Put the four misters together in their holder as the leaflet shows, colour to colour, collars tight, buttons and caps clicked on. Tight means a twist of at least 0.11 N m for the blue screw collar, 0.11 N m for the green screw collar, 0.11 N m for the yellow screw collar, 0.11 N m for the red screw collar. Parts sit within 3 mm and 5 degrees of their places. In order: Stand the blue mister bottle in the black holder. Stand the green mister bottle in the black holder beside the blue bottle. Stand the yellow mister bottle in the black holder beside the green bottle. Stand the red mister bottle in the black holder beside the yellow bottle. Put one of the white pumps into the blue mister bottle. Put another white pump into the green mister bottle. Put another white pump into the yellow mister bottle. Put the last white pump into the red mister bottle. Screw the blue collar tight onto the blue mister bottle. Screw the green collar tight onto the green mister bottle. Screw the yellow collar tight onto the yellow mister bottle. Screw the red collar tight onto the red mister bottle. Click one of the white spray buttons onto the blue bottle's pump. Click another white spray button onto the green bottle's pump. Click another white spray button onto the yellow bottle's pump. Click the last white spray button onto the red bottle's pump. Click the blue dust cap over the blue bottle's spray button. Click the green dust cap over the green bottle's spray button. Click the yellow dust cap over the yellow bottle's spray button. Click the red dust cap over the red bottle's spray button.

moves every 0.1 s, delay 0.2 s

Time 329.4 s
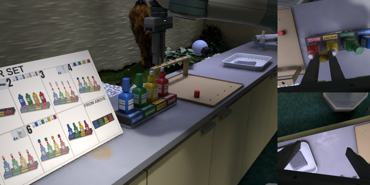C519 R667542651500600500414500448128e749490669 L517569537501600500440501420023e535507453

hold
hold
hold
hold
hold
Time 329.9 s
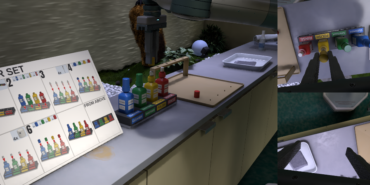C519 R667542651500600500414500448128e749490669 L513569534500600500439500421023e536507452

hold
L502499500
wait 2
L502508501
L502516501
L502522500
L501520500
L501516499
L501511500
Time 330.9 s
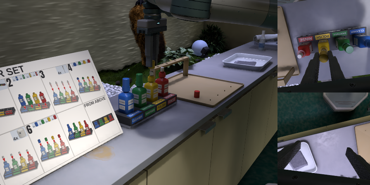C519 R667542652500600500414500448128e749490669 L513574535500600499439500421023e536509452

L501508500
L501507500
L501507499
L501507499
L501505499
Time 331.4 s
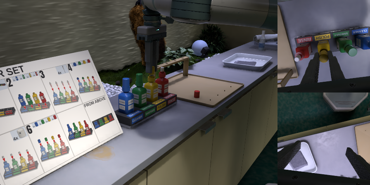C519 R667542651500600500414500448128e749490669 L513578535500600500439500421023e535510452

hold
hold
hold
hold
L501502500
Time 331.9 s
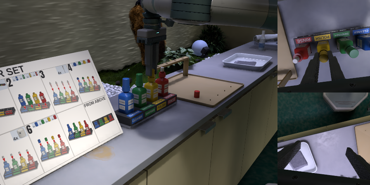C519 R667542651500600500414500448128e749490669 L513580535500600500439500421023e535510452

L501504500
L501507500
L501509500
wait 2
L501508499
hold
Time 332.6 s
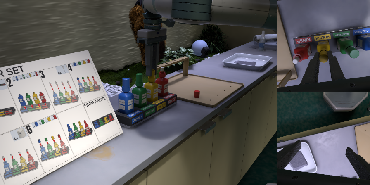C519 R667542651500600500414500448128e749490669 L513581535500600500439499421023e535510452

hold
L501504499
L501500499501500500514
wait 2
L502497500500500500500
L502495500
L502488500
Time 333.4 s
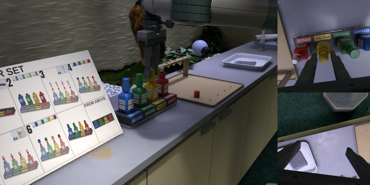C519 R667542652500600500414500448128e749490669 L513581535500600500439500421037e536511452

L502479500
L506470503e500488503
L514467508
L528476517
L541490525500500500503
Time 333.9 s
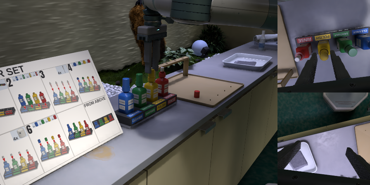C519 R667542651500600500414500448128e749490669 L514576535500600500439500421037e536510452

L551502532
L556509534e491488532
L557516535e490489536
L556524533e490491539
L553532532e490495543
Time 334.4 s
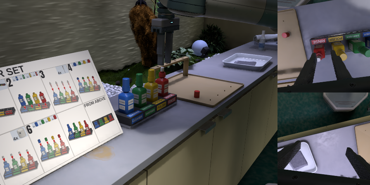C519 R667542652500600500414500448128e749490669 L529572544499600500439500421040e534505459

L550539530
L547544528500499499500
L545547527
L544548526
L542546524e494513551
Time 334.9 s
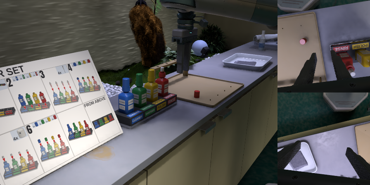C519 R667542652500600500414500448128e749490669 L550587558499600499440499420040e529503480

L536539520
L527529515
L517517509
L509508505
hold
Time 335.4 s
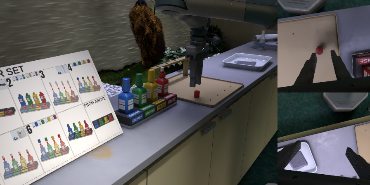C519 R667542652500600500414500448128e749490669 L564602566499600499440499420040e528507494

hold
hold
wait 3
L499500499
hold
hold
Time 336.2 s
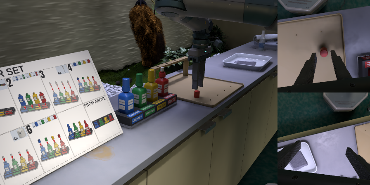C519 R667542652500600500414500448128e749490669 L566604568500600500440500420040e528508497

L500499499
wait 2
L501507499
L501515499500500500495
L501522499
L501522499
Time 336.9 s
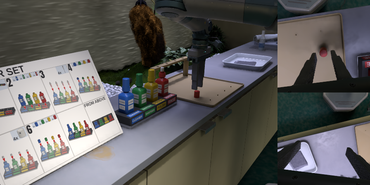C519 R667542652500600500414500448128e749490669 L565605567500600500440500420039e528509497

L500518500
L501513499
hold
L501503499
hold
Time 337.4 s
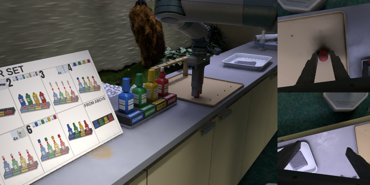C519 R667542652500600500414500448128e749490669 L565613567500600500440500420035e527513499

L500500499501500500465
hold
hold
L501499500500500500500
L501497500
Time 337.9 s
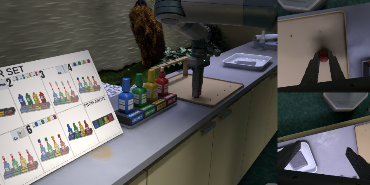C519 R667542652500600500414500448128e749490669 L565613567500600500440500420023e527514498

L501489500
L500478499e501487497
L496462497e502478490
L490450495e503472483
L478446489
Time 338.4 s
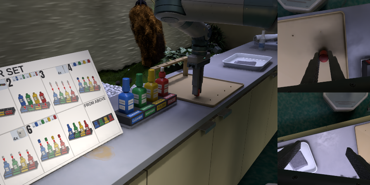C519 R667542652500600500414500448128e749490669 L565608567500600500440500420023e527511497

L466448484
L457452480
L453454478
L451455478
L450456478e507492465
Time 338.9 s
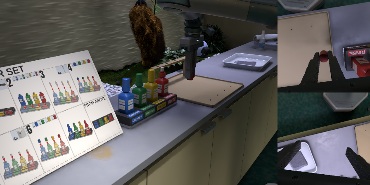C519 R667542652500600500414500448128e749490669 L554590563500600501440501420023e528504485

L449459477e507493469
L449462477
L454469478
L462476482
L474484487
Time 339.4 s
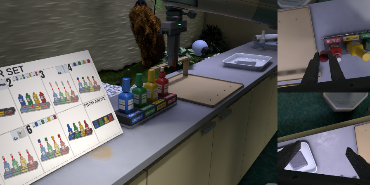C519 R667542652500600500414500448128e749490669 L532572553501600501440501420023e532501468

L485490493
L493495496
hold
hold
hold
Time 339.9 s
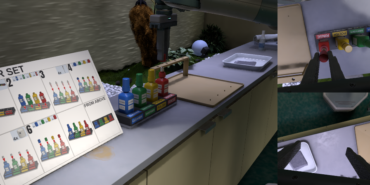C519 R667542652500600500414500448128e749490669 L525569550500600500440500420023e532502465

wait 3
L502499500
hold
hold
L502508500500501500500
L501517500
L501522499
L500521499
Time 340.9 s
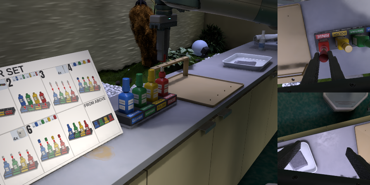C519 R667542652500600500414500448128e749490669 L525570550500600500440500420023e532502465

L501516499
L501511500
L501508500
L501507499
L501507499e500498501
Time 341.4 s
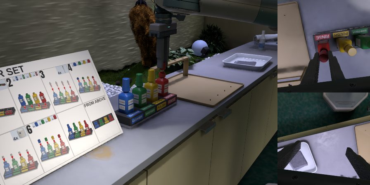C519 R667542651500600500414500448128e749490669 L525577550500600500439500420023e532505465

L501507499e500498501
L501505500e499500503
Le499500504
hold
hold
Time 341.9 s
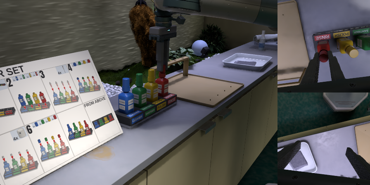C519 R667542652500600500414500448128e749490669 L525580550500600500439500420023e532505465

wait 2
L501502499
L501504499
L501507499
L501509499
L501509499
hold
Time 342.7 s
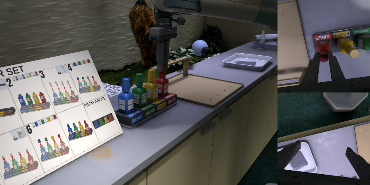C519 R667542651500600500414500448128e749490669 L525581550500600500439500420023e532505465

hold
L501504499
L501501499500500500514
L501500499
hold
hold
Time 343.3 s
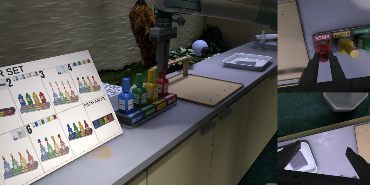C519 R667542652500600500414500448128e749490669 L525582550500600499439500420037e531505466

L501495499
L501487500
L501476499500500500510
L507460496
L514449490500500500538
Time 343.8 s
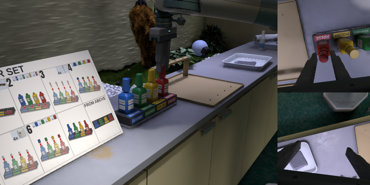C519 R667542651500600500414500448128e749490669 L525580550500600500439500420037e532505465

L526447481e508486482
L536452473500500500513
L537463472
L531473476
L520484485
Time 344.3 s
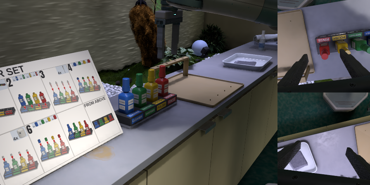C519 R667542652500600500414500448128e749490669 L531563546499600501439500420090e534501460

hold
L505497497
hold
hold
hold
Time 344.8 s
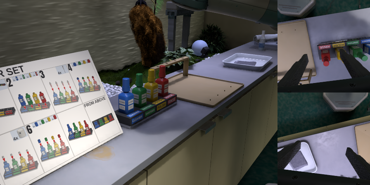C519 R667542652500600500414500448128e749490669 L539556540500600500439500420090e536501455

hold
hold
hold
hold
hold
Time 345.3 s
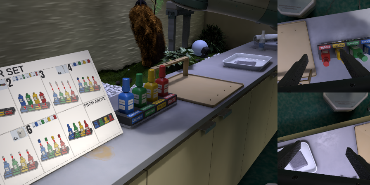C519 R667542651500600500414500448128e749490669 L539556540500600500439500420090e536501455

hold
hold
hold
hold
hold
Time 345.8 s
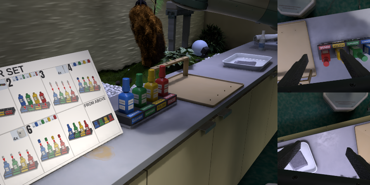C519 R667542652500600500414500448128e749490669 L539556540500600500439500420090e536501455

done
